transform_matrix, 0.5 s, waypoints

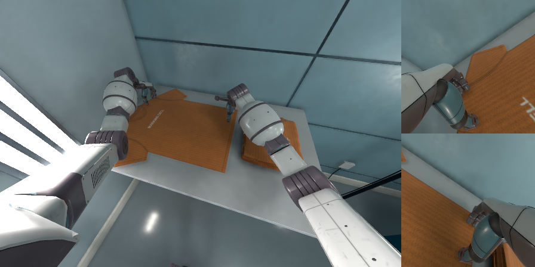R 908 44 38, 0 0 -100, 100 1 0, 69, tips 22 13 153, 30 103 155, 6 103 154. L 906 620 37, 0 1 -100, -100 -1 0, 68, tips 21 -14 153, 30 -102 155, 6 -102 154. Base. Head 17 49. Camera 206 23 623, 63 20 -75, 30 -96 0
right matrix: -0.008 1.000 0.002 0.908 1.000 0.008 0.003 0.044 0.003 0.002 -1.000 0.038; gripper: 0.069; thumb: 0.022 0.013 0.153; index: 0.030 0.103 0.155; middle: 0.006 0.103 0.154
left matrix: 0.007 -1.000 0.001 0.906 -1.000 -0.007 0.007 0.620 -0.007 -0.001 -1.000 0.037; gripper: 0.068; thumb: 0.021 -0.014 0.153; index: 0.030 -0.102 0.155; middle: 0.006 -0.102 0.154
base: 0.000 0.000 0.000
head: 0.300 0.848

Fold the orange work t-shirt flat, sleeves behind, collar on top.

right matrix: -0.014 1.000 0.000 0.907 1.000 0.014 0.008 0.045 0.008 0.001 -1.000 0.023
left matrix: 0.006 -1.000 -0.001 0.905 -1.000 -0.006 0.010 0.618 -0.010 0.001 -1.000 0.022; thumb: 0.021 -0.013 0.153
head: 0.298 0.849
